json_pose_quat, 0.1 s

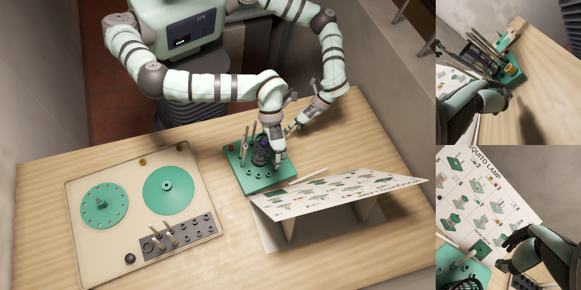R 648 -2 224, 0 0 -100, 96 -29 0, 23, tips 13 21 104, 20 57 105, 6 57 105. L 546 208 48, 0 0 -100, -18 98 0, 0, tips 28 -65 79, 24 -93 102, 5 -34 54. Base. Camera 905 -325 1000, -41 22 -89, 49 87 -1
{"right": {"position": [0.648, -0.002, 0.224], "rotation": [0.000, -0.802, -0.597, 0.002], "gripper": 0.023, "thumb": [0.013, 0.021, 0.104], "index": [0.020, 0.057, 0.105], "middle": [0.006, 0.057, 0.105]}, "left": {"position": [0.546, 0.208, 0.048], "rotation": [0.002, 0.092, -0.996, 0.001], "gripper": 0.000, "thumb": [0.028, -0.065, 0.079], "index": [0.024, -0.093, 0.102], "middle": [0.005, -0.034, 0.054]}, "base": [0.000, 0.000, 0.000]}

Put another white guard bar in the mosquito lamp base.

{"right": {"position": [0.648, -0.049, 0.229], "rotation": [0.000, -0.763, -0.646, 0.003], "index": [0.020, 0.056, 0.106], "middle": [0.006, 0.058, 0.105]}, "left": {"index": [0.024, -0.092, 0.102], "middle": [0.004, -0.034, 0.054]}}
